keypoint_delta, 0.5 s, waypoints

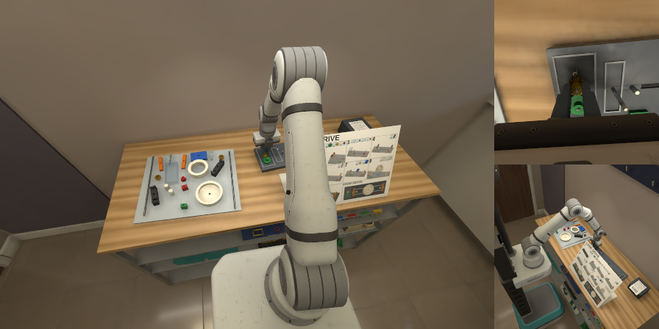R 84 717 642, 0 100 0, 97 0 26, 15. Base. Head -9 52. Camera 763, 0 78 62, 100 0 0

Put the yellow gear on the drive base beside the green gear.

R500502499485500498514500506 B500500500 E499500
